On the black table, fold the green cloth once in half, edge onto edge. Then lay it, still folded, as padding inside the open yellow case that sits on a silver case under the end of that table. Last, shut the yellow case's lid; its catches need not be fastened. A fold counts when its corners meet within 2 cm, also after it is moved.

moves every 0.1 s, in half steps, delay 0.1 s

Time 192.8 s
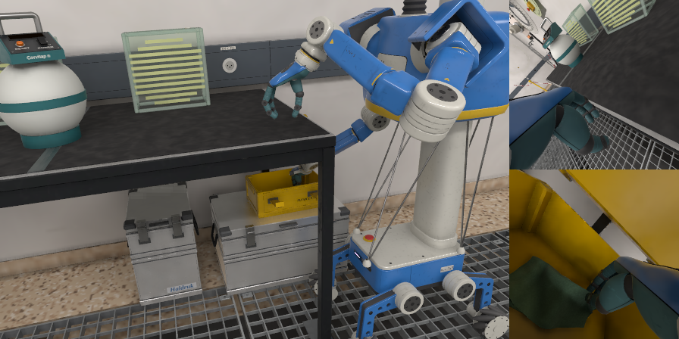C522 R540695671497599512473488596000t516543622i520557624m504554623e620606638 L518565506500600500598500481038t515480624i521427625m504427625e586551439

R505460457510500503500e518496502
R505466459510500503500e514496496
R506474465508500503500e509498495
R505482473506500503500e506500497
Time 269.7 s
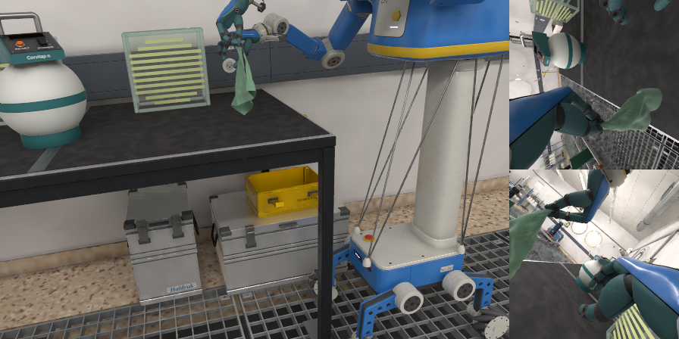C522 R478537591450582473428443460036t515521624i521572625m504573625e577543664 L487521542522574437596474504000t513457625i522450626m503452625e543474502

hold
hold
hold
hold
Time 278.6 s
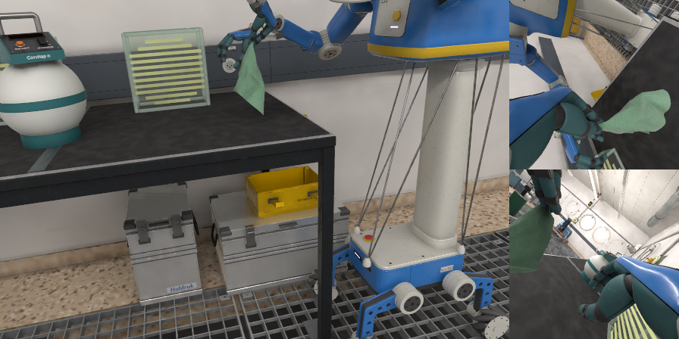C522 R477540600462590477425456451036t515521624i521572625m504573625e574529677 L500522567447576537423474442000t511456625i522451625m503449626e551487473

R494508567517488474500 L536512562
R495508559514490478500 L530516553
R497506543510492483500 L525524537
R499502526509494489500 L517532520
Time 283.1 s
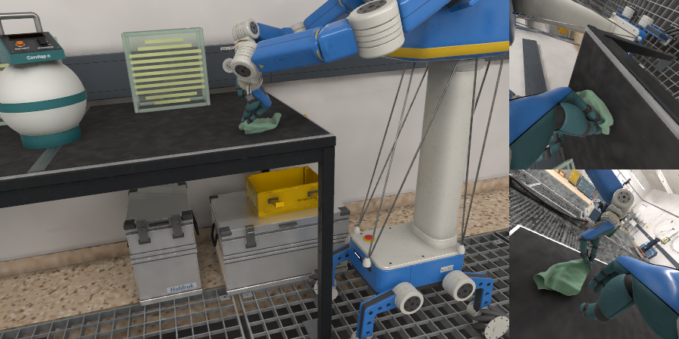C522 R492565566505600496479497402032t515524624i521571625m504571625e544528653 L491575532447576537423474442000t511456625i522451625m503449626e564512463

R515532458504484498500
R511522473502488498500
R506510485502494500500
hold
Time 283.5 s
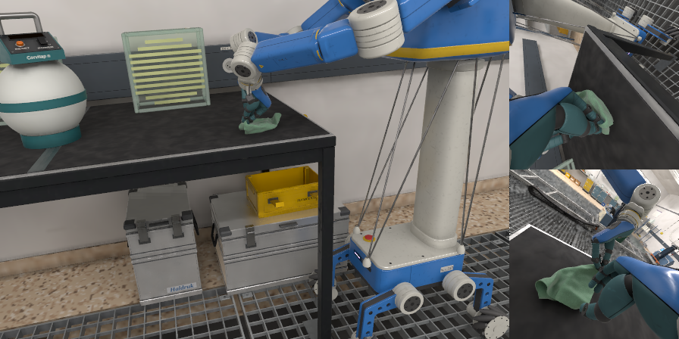C522 R495572558507600499489499401032t515524624i521571625m504571625e542530647 L491575532447576537423474442000t511456625i522451625m503449626e564512463

hold
R502496502
hold
hold
R502508500
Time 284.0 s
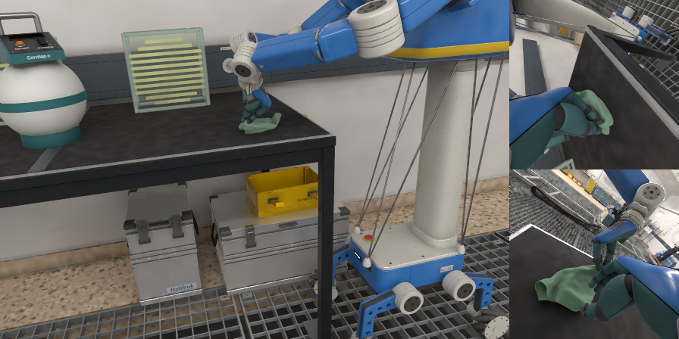C522 R495572558507600499489500401032t515524624i521571625m504571625e542530647 L491575532447576537423474442000t511456625i522451625m503449626e564512463

R502520500
R502530498
R500530498
R500526498
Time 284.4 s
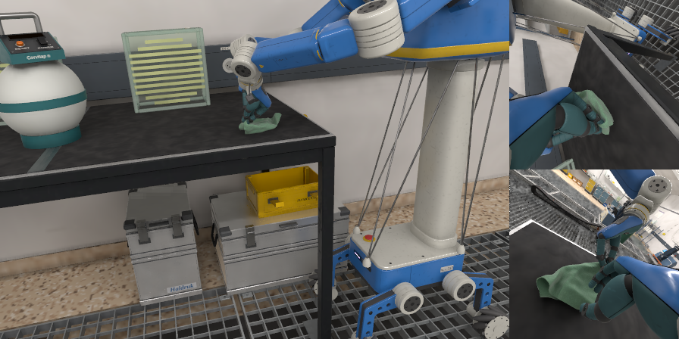C522 R495578558507600499489500401032t515524624i521571625m504571625e543532646 L491575532447576537423474442000t511456625i522451625m503449626e564512463

R500522498500500500500
R502512498
hold
hold
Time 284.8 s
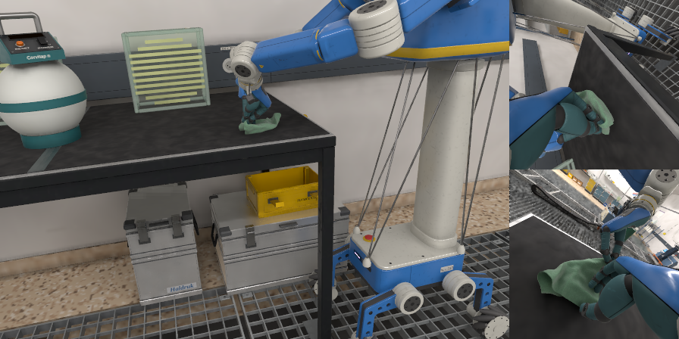C522 R495581557507600499489500401032t515524624i521571625m504571625e543533645 L491575532447576537423474442000t511456625i522451625m503449626e564512463

Rt500504500i500496500m500496500
hold
Rt500504500i500496500m500495500
Rt500499500i501500500m499500500
Rt500506498i500496499m500498499
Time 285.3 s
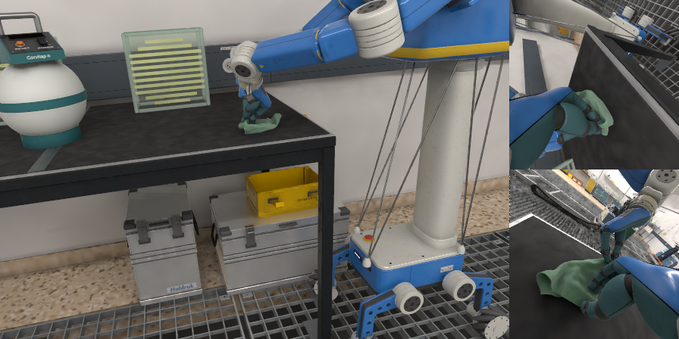C522 R495581557507600499489500401024t515527624i521567625m504567625e543533645 L491575532447576537423474442000t511456625i522451625m503449626e564512463

Rt500502500i500498500m500498500
Rt501508498i499495499m500497499
Rt501515496i499491498m500495499
R502498500t502522492i499486495m500492497
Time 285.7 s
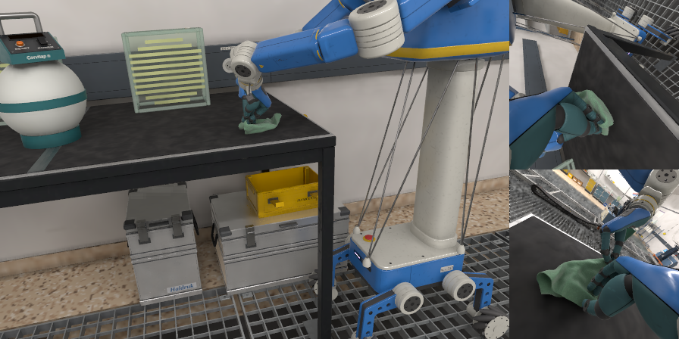C522 R495581557507600499489500401012t516536622i521561624m504564624e543533645 L491575532447576537423474442000t511456625i522451625m503449626e564512463

Rt501515495i500490497
Rt501510496i500492497m500494498
Rt501510496i500491497m500497500
Rt501511496i500490497m500497500
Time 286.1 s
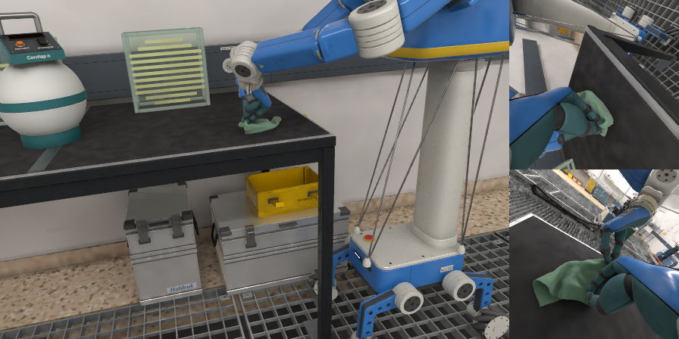C522 R495581557507600499489500401000t516544620i521557623m504556622e543533645 L491575532447576537423474442000t511456625i522451625m503449626e564512463

Rt501512495i500489496m500497500
Ri499488496m500497500
Rt502513495m500497500
R502492500i499487495m500497499
R502486500t502514495m500496499
R502476500t502514494i499486495
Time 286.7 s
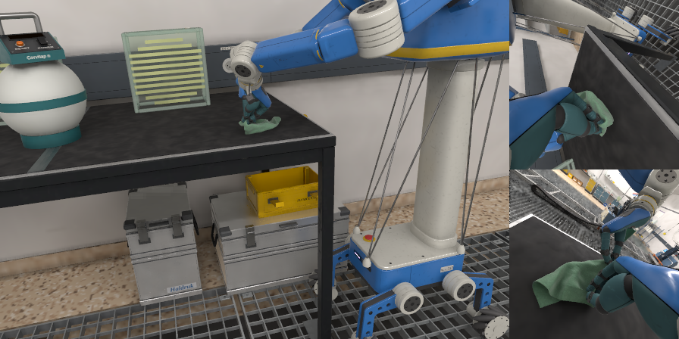C522 R495580557507600499489500401000t516546621i521556624m504554623e543533646 L491575532447576537423474442000t511456625i522451625m503449626e564512463

R502468502
R502464502t502515493i499485494m501495498
R502466500i499485494m501495498
R502474500
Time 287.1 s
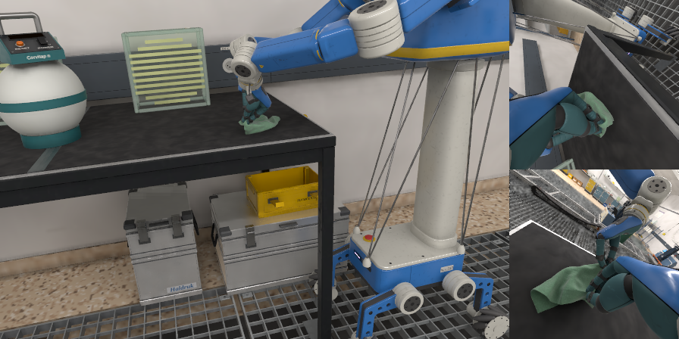C522 R495574558507600499489500401000t516545621i521556625m504554624e542531647 L491575532447576537423474442000t511456625i522451625m503449626e564512463

hold
R502494500t503516493i500485494m500494498
hold
hold
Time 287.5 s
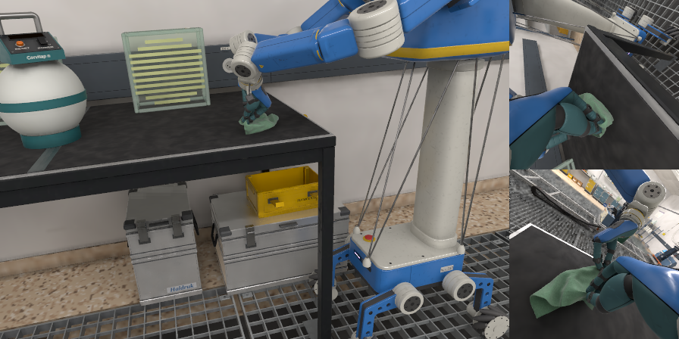C522 R495572558507600499489500401000t516545621i521555625m504553624e541530647 L491575532447576537423474442000t511456625i522451625m503449626e564512463

Rt502517492i499484493
hold
R498490502t502518492m501494497 L500490500498502502500
R491476507500496500500 L496476502
R480460515500494500500 L491458507498504504500
R472446519500492500500m500494497 L485444510497504504500
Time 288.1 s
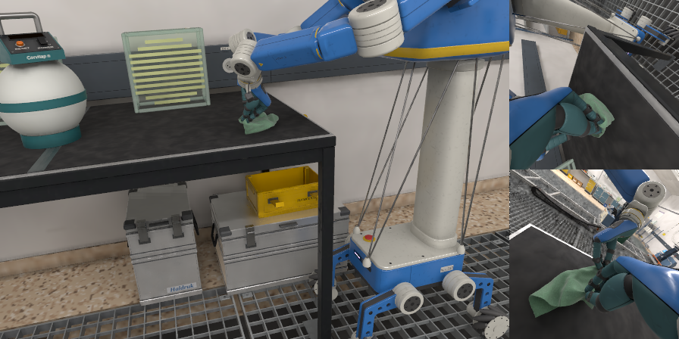C522 R493570558507600499491500400000t517545622i523555625m505553624e540528647 L490572533446576537422473443000t511456625i522451625m503449626e563510463

R465438524500492500500 L479436511497506504500e477462511
R461434525500492498500 L476432515497506506500
R457438527500494496500 L472434517495508509500
R453440528499496492500 L468436522493510511500
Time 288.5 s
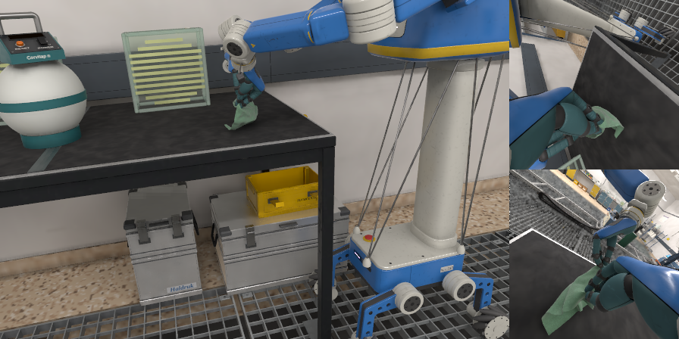C522 R486558563508600499496500400000t517545622i523555625m505553624e535521646 L485559535445574538421468447000t511456625i522451625m503449627e558502465

R449442530501498490500 L465438526491510513500
R447444530501500490500 L463442527491510513500
R445446531501500490500 L465442528493510513500
R445444531501500490500 L463440529494512515500
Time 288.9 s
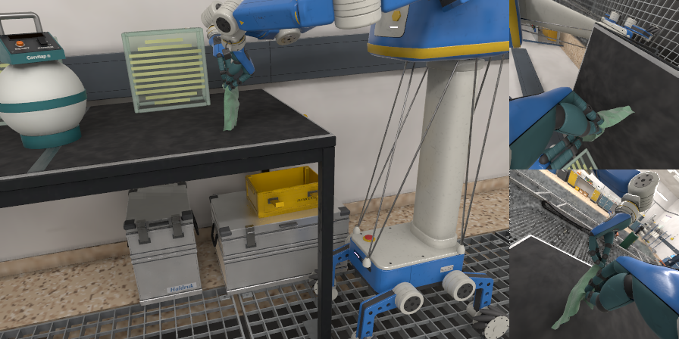C522 R475547570515599499498500400000t517545622i523555625m505553624e528513641 L477547541441572538421459455000t511456625i522451625m503449627e553496472

R447444528501500492500 L465442526492510515500e475458541
R449446528501500492500 L467444524491510513500
R456454523501500492500 L472452521493508511500
R470466518501500494500 L480464515497506508500
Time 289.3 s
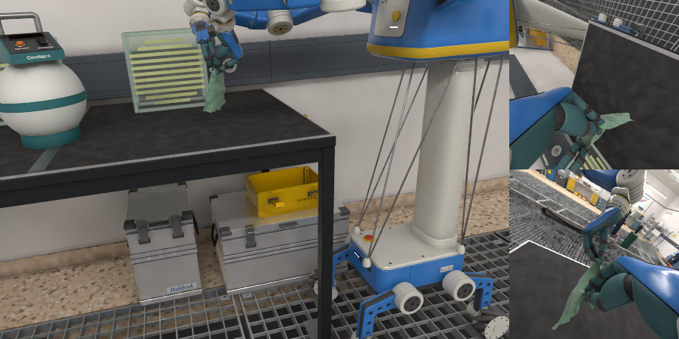C522 R463536576522598499498500400000t517545622i523555625m505553625e522503634 L469536547438568539422450464000t511456625i522451625m503449627e548488481

R483476510 L487476508499504506500
L498488500
R502494500
hold
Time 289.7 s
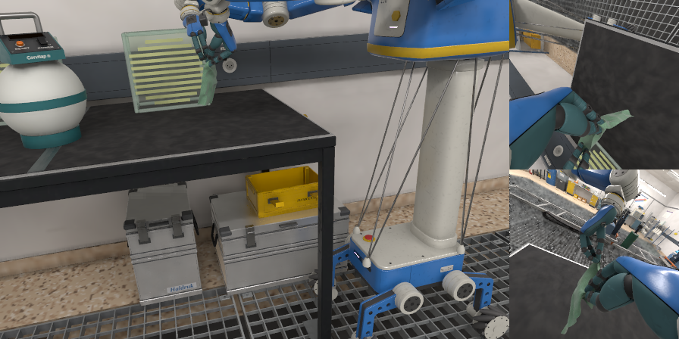C522 R460532578524597499498500400000t517545622i523555625m505553625e520499631 L466532549437567540422447466000t511456625i522451625m503449627e547487483

hold
hold
hold
hold
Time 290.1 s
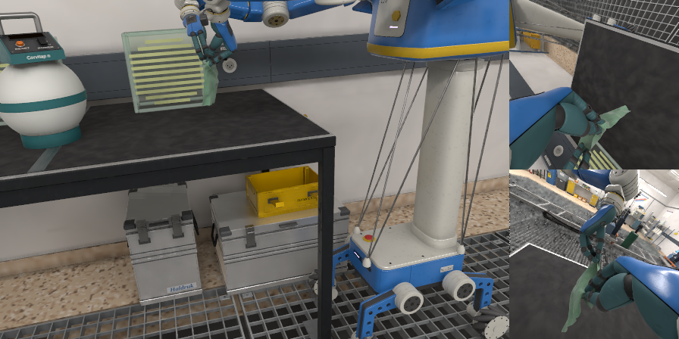C522 R460532578524597500498500400000t517545622i523555625m505553625e520499631 L466532549437566540423447466000t511456625i522451625m503449627e547487483

hold
hold
hold
L502496498
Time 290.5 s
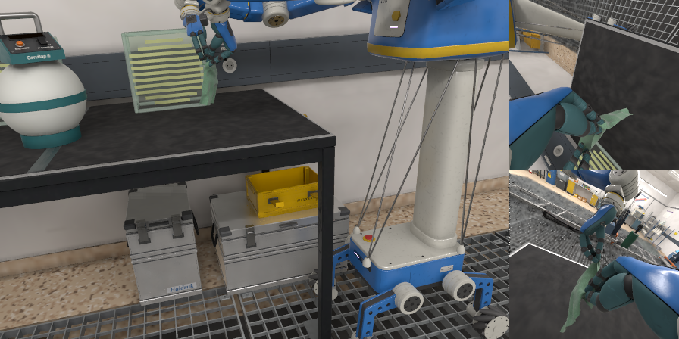C522 R460532578524597500498500400000t517545622i523555625m505553625e520499631 L466533549437566540423447466000t511456625i522451625m503449627e547487483

hold
hold
hold
hold
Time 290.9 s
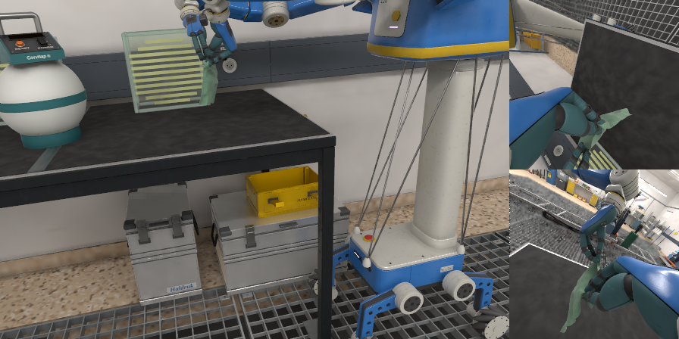C522 R460532578524597500498500400000t517545622i523555625m505553625e520499631 L466532549437566540423447466000t511456625i522451625m503449627e547487483

hold
hold
hold
hold
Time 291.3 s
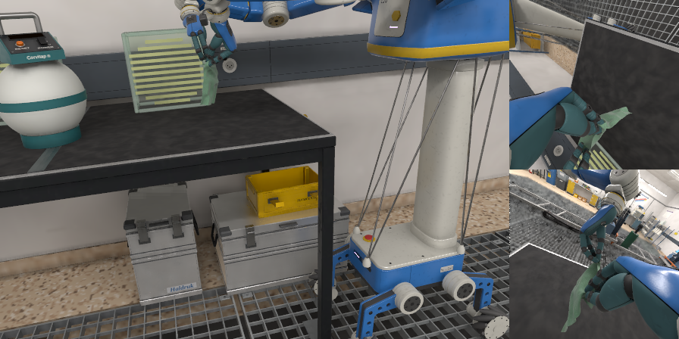C522 R460532578524597500498500400000t517545622i523555625m505553625e520499631 L466532549437566540423447466000t511456625i522451625m503449627e547487483

hold
hold
hold
hold
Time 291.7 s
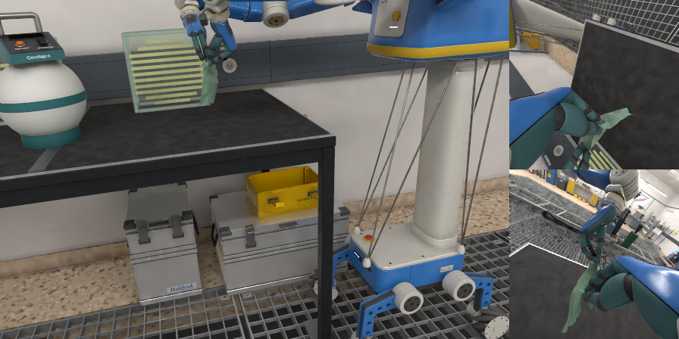C522 R460532578524597500498500400000t517545622i523555625m505553625e520499631 L466532549437566540423447466000t511456625i522451625m503449627e547487483

hold
hold
hold
hold
hold
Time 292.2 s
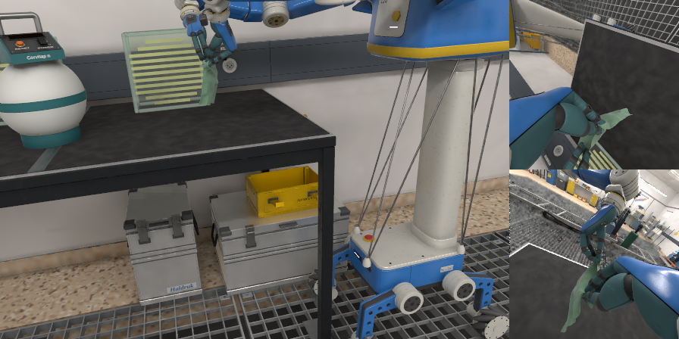C522 R460532578524597500498500400000t517545622i523555625m505553625e520499631 L466532549437566540423447466000t511456625i522451625m503448627e547487483

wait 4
R512500501 L512498499500496500500
R520502502500500502500 L522500501502492502500
R530504502 L535504504504488502500
R537502504500500504500 L541506503504484502500
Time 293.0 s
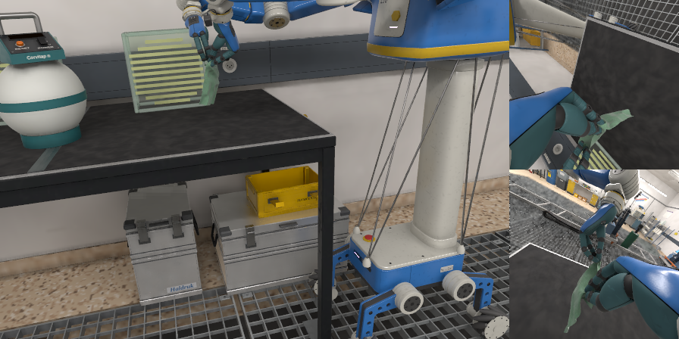C522 R463533578523597500498500400000t517545622i523555625m505553625e522502635 L469533549434566537425447462000t510456625i522451625m503448627e549488478

R543504505501502506500 L547506504504480502500
R547506504501502506500 L549506504506480503500e521504455
R551508506499500506500 L551508506506480503500
R553508506499500506500 L551508506506480503500
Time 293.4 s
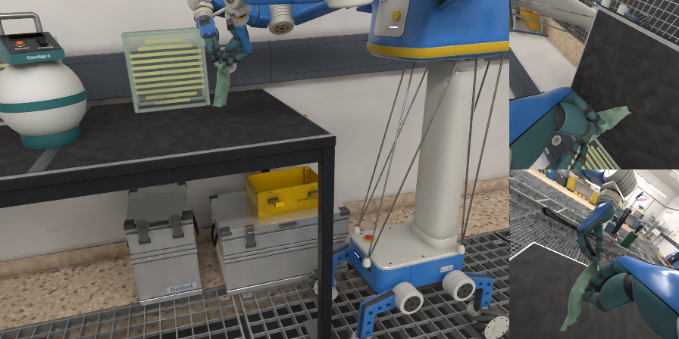C522 R472535579519598500498500400000t517545622i523555625m505553625e527508645 L478535551428563530432447449000t510456625i522451625m503448627e553489469

R555510506501500506500 L551510506506478501500
R553510506501500506500 L551510506506478501500
R553510506500500504500 L549508506506478503500
R553508506500500504500 L549508506506480503500
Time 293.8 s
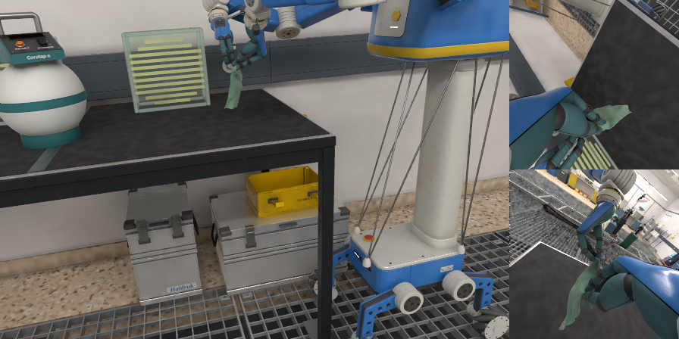C522 R482538580515599500498500400000t517545622i523555625m505553625e534512653 L488537552423561521442448437000t510456625i522451625m503448627e557489463

R553508506501500506500e531510539 L551510506506480501500
R551510506501500506500e531508537 L551508506506478501500e512502482
R549510506501500506500e528508533 L551508506506478503500e513506488
R545508505501500506500e527508527 L547508506506480503500e509512487
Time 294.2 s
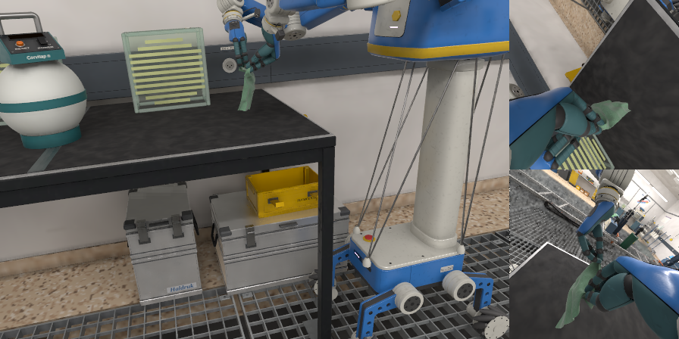C522 R492540582510599500498500400000t517545622i523555625m505553625e540514661 L498540553420558512453450427000t510456625i522451625m503448627e560490459

R541506503 L543508505506482501500
R533504504500500502500 L537506504504484502500
R525502503500500502500 L529502503504488502500
R518502502500500502500 L522502501502490502500
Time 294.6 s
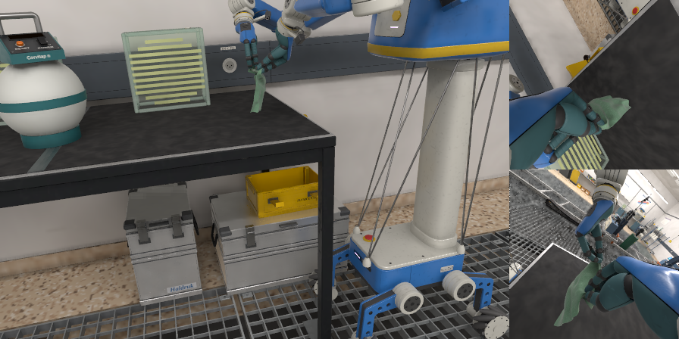C522 R499541582508600500498500400000t517545622i523555625m505553625e545515665 L505541554418557505462452421000t510456625i522451625m503448627e561494458

R512502501
hold
L502498498
hold
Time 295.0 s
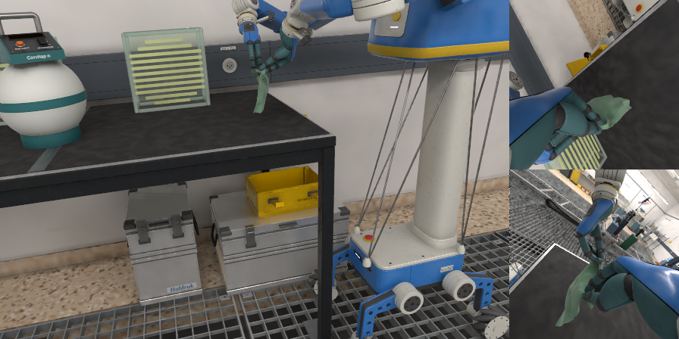C522 R500542583508600500498500400000t517545622i523555625m505553625e546516666 L506542555418556503464453419000t510456625i522451625m503448627e561495458

hold
R500496500
hold
hold
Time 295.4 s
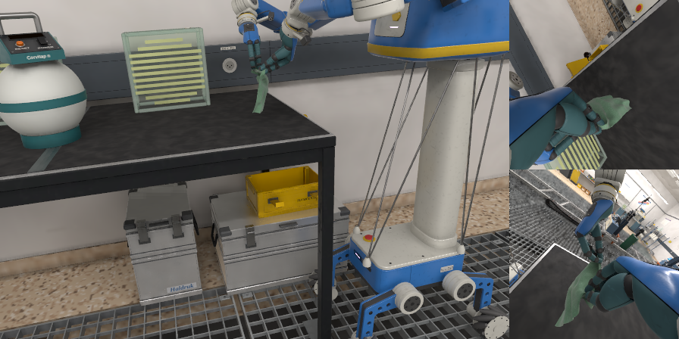C522 R500542583508600500498500400000t517545622i523555625m505553625e546516666 L506542555418556503464453419000t510456625i522451625m503448627e561495458

hold
hold
hold
R484498498501500506500 L487498495498506498500
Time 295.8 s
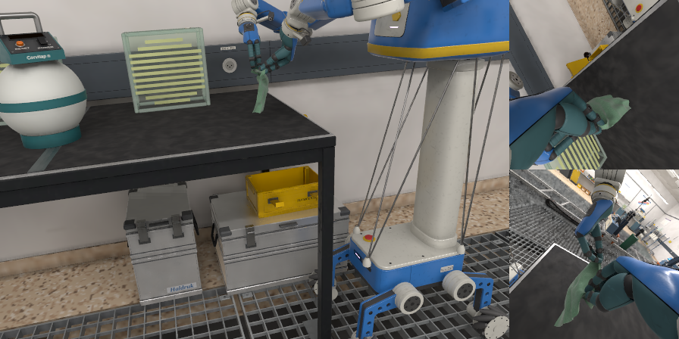C522 R500542583508600500498500400000t517545622i523555625m505553625e546516666 L506542555418556503464453419000t510456625i522451625m503448627e561495458

R465498496499500512500 L467500492496512498500
R447498492500498520500 L446500490492518499500
R434500490501498524500 L434500488488522501500
R426500491501498524500 L426498487488524501500
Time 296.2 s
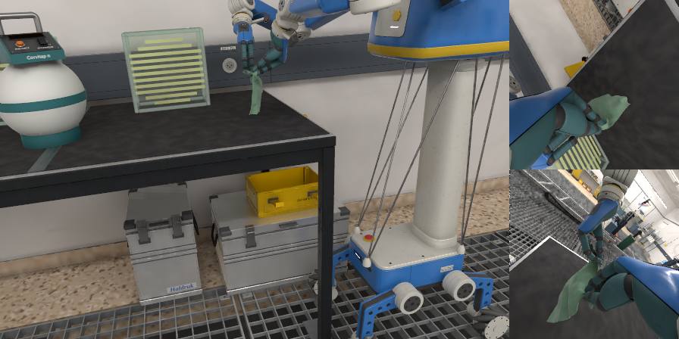C522 R490542581496600500499500400000t517545622i523555625m505553625e543516663 L497542554419557510455449427000t510456625i522451625m503448627e559490460

R426498491499498526500 L424500487488524499500
R426498491499496526500 L426500489488524499500
R428498490501498526500 L426498489488524501500
R426498489501498526500 L424498489488526501500
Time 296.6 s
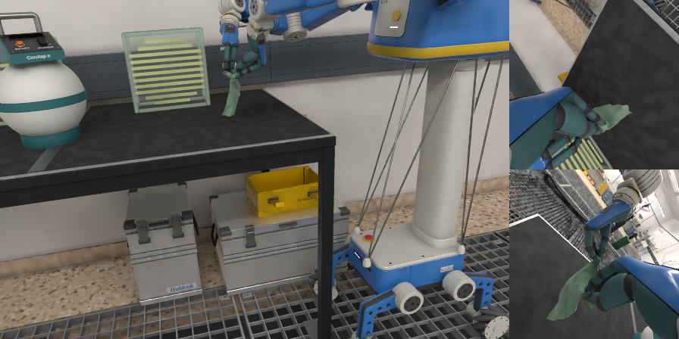C522 R474543580479598499501500400000t517545622i523555625m505553625e538515658 L481543552421559519443443440000t510456625i522452625m503448627e554489467

R428500490499498526500 L426498489488524501500
R434502490499498524500 L432498488490522501500
R440502489501498522500 L436500487490518501500
R448502488500498518500 L444502489494510501500
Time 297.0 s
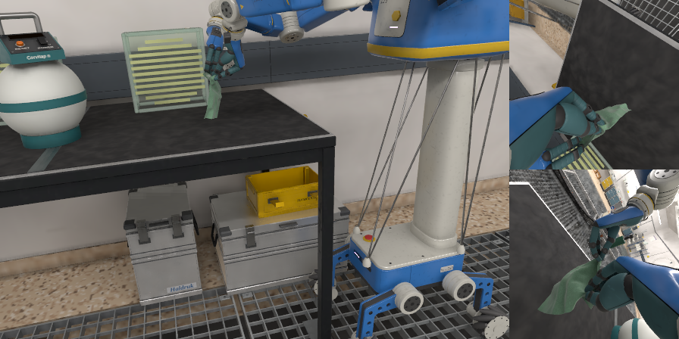C522 R459543578463593499503500400000t517545622i523555625m505553625e535516652 L466544550425561526435439454000t510456625i522452625m503448627e549490478

R454504487500500516500 L450504488
R458506487500500516500 L454506487
R460510487500500516500 L456508487500500502500
R469516490500500514500 L464516488
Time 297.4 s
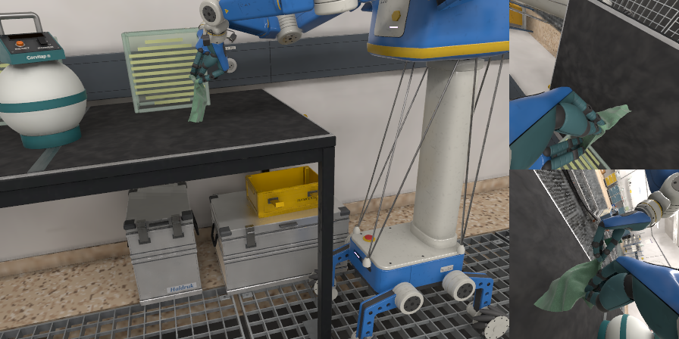C522 R448545575453588498503500400000t517545622i523555625m505553625e532516647 L455546548426561527434439456000t510456625i522452625m503448627e546492489

R483526494500500514500 L477522491
R506532499499500512500 L500528496
R529532503499500510500 L523532503
R545530509499502510500 L541530507e508514467
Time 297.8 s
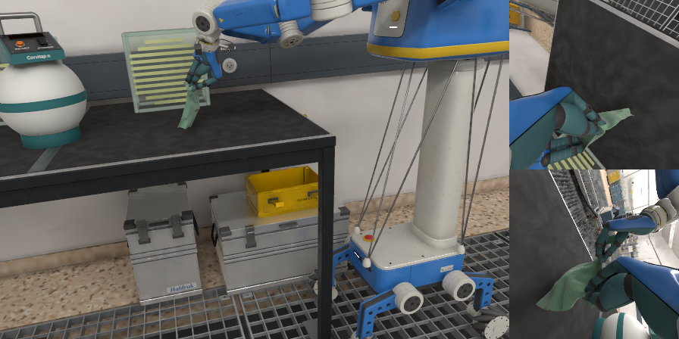C522 R447552575446584498503500400000t517545622i523555625m505553625e535521648 L454552547425561527434439456000t510456625i522452625m503448627e546495492

R554530512499500508500 L551528508
R556528511501500506500 L557528509
R558530511501500506500 L560532511
R560534513499500506500 L558534513
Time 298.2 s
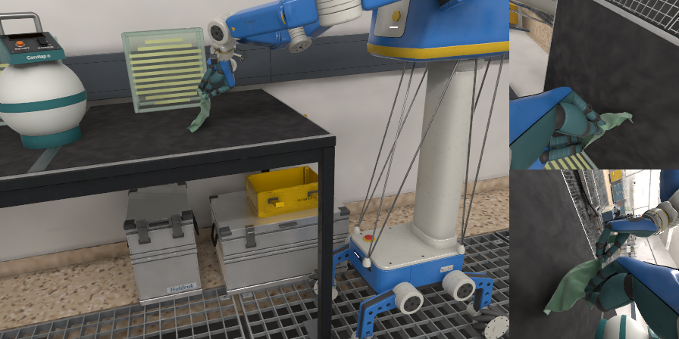C522 R458558578442581498503500400000t517546622i523555625m505553625e544526656 L464559550425560527435438456000t510456625i522452625m503448627e549498482

R560536513499500506500 L560534513
R558534513501500506500 L558532513
R556534513501500506500 L560534513e510510481
R556534511 L558532513
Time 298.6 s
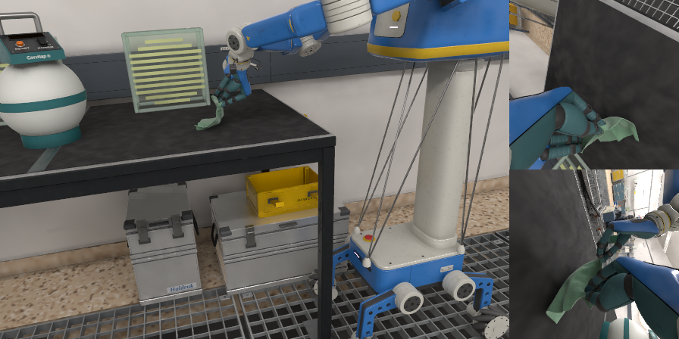C522 R470566581438578498503500400000t517546622i523555625m505553625e555531663 L476566553425560527435439456000t510456625i522452625m503448627e552501476

R556534511500500504500 L556532511
R554534512500500504500 L556532510
R550532510 L554528510
R543526509500500502500 L545524509
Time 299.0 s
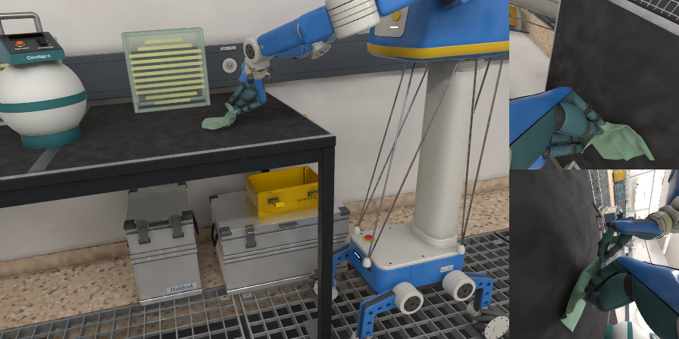C522 R480574583436577498503500400000t517546622i523555625m505553625e564534668 L487573555425560527435438456000t510456625i522452625m503448627e554503473

R539522507 L539520507
R533518506 L535518508
R531516506 L533516506
R531514506 L531514506
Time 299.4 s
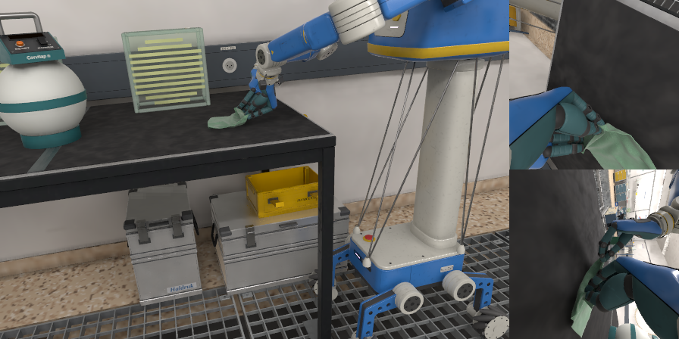C522 R487578585436577498503500400000t517546622i523555625m505553625e571535670 L494578557425560527435439456000t510456625i522452625m503448627e556506471

R529512507 L527512505
R516506502 L519506504
hold
R502498498 L502498498
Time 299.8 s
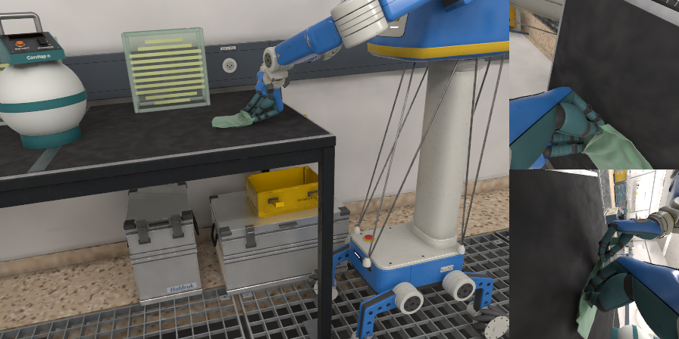C522 R491581586436577498503500400000t517546622i523555625m505553625e574536671 L498580558425560527435439456000t510456625i522452625m503448627e557507471

hold
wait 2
Rt501515493i497486494m500495497 Lt507476490i497516493m501511494
Rt500503498i497494497m500501499 Lt506490496i499503498m501503496
Rt499490502i498504500m500508501 Lt505507499i499490500m501492498
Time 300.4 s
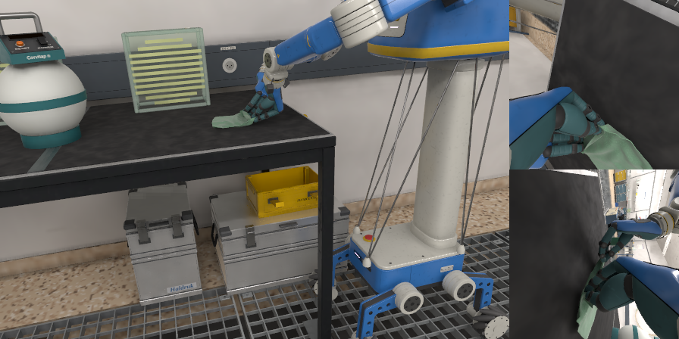C522 R491581586436577498503500400000t516545622i523556625m504554624e574536671 L497580558425560527435439456000t510456624i522451625m502447627e557507471

Rt499485503i499508500m500510501 Lt505514500i499489500m501489499
Rt499484503i499508500m500509501 Lt506516500i499484500m501490499
Rt500491501m500504500 Li500489500m501495499
Rt500497500i500501500 Lt500504500i500496500m500499499
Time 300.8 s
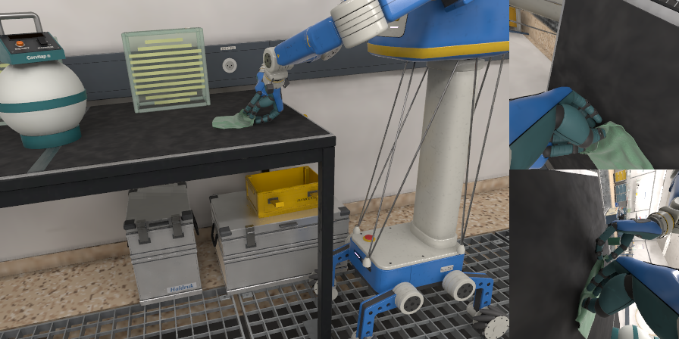C522 R491581586436577498503500400019t515530624i521563625m504564625e574536671 L497580558425561527434439456019t516470624i521436625m504436625e557507471

Lt499500500m500501500
R506492499i500500501 L508492497t499500501i500501501m500500501
R512482499 L515484494
R520470500t500498500i500502500m500502500 L523476491t500501500i500498500m500498500
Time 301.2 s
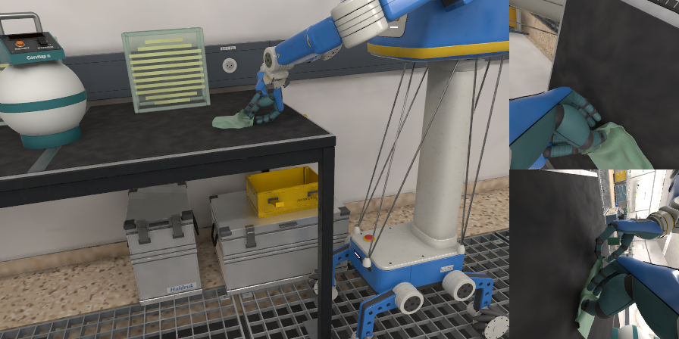C522 R492579586436577498503500400019t515530624i521564626m504564625e574535672 L499579558425561527434439456020t515471625i521436626m504436625e557507470

R526462499 L529470489t500501500e504476479
R526464499t500498500i500502499m500502500 L529468489t500502500m500498500e504476479
R522468499i500502500 L525472491i500499500
R516480500i500501500 L517484494
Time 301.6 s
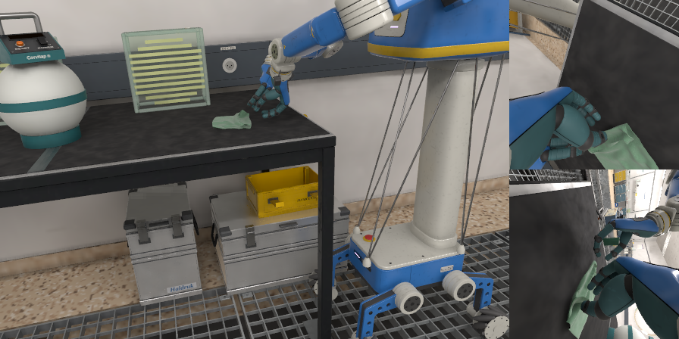C522 R496573586436577498503500400023t515528624i521566625m504566625e576534674 L504573556425560527435439456023t515472624i521434625m504434625e558502465

hold
L504496498
hold
R502496498
R502494500 L502496500500498498500
R500494502500502498500 L502492498502492496500
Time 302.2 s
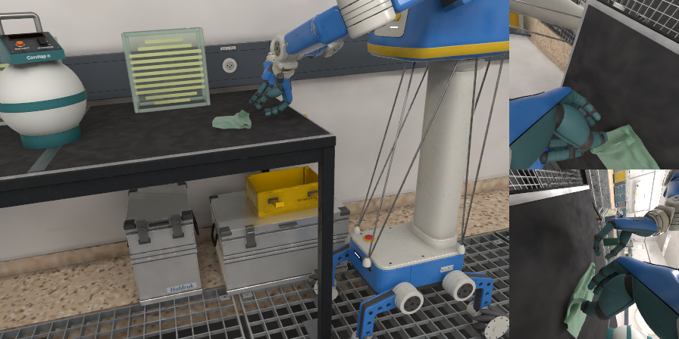C522 R497572586436577498503500400023t515528624i521566625m504566625e576533675 L505573555425561527434439456024t515473624i521434625m504434625e558502465

R498492504499506494500 L502488496503484492500
R497490504499508492500 L503486494505478489500
R495488507497508490500 L505482493504472485500
R493486509497510488500 L505480493506466483500
